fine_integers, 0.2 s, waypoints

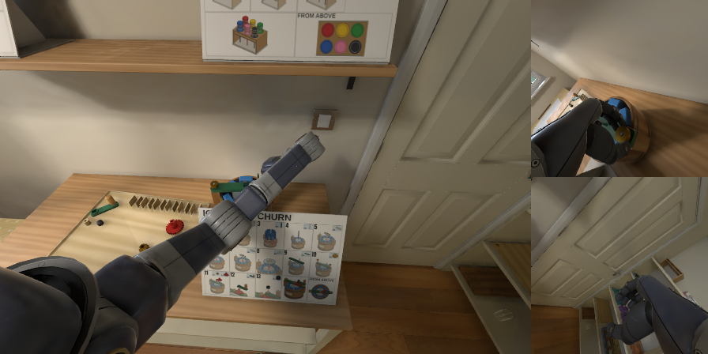R 353 -401 1278, 26 -33 -91, 89 -29 36, 41, tips 15 19 125, 21 75 126, 4 74 125, -12 74 122, -27 77 110. L 651 138 1048, 0 0 -100, -34 -94 0, 25, tips 14 -26 124, 24 -66 125, 6 -66 125, -10 -40 66, -21 -39 59. Base. Camera 113 20 1597, 69 20 -69, 28 -96 0
35260,-40091,127774,22297,15413,420,4055,1498,1885,12468,2061,7465,12581,428,7416,12547,-1248,7443,12183,-2744,7653,10964,65114,13796,104774,30925,-5468,-18,2508,1429,-2605,12441,2379,-6604,12537,587,-6621,12475,-1024,-4005,6644,-2132,-3886,5921,0,0,0

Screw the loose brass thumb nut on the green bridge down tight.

35233,-39991,127823,22286,15411,414,4025,1506,1819,12455,2022,7440,12580,334,7476,12543,-1246,7461,12186,-2745,7669,10964,65066,13787,104784,29701,-10198,-149,854,1554,-3403,12342,2379,-6104,12537,587,-6365,12440,-1025,-4008,6450,-2132,-3888,5827,-18,32,0
